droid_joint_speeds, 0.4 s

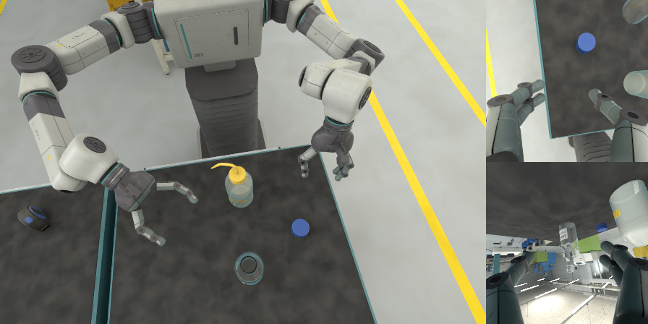R joints 115 48 -107 76 -46 40 56, 757 -157 146, 53 64 -56, -72 69 10, 101, tips 0 -60 146, 12 59 146, -12 58 146. L joints 87 36 -53 94 72 -104 130, 690 220 118, 30 -10 -95, -15 -99 6, 67, tips 0 43 146, 12 -42 147, -12 -42 147. Torso joints 229. Camera 949 4 747, -46 3 -89, 15 99 -5

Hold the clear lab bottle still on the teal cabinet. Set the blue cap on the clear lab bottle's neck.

[-0.44, -0.32, 0.26, -0.27, 0.17, -0.36, -0.55, 0.19, 0.000, 0.000, 0.000, 0.000, 0.000, 0.000, 0.000, 0.000, 0.000, 0.37, -0.79, -0.31, -1.25, -0.12, 0.03, -0.34, 0.46, 0.000, 0.000, 0.000, 0.000, 0.000, 0.000, 0.000, 0.000, 0.000, 0.000]
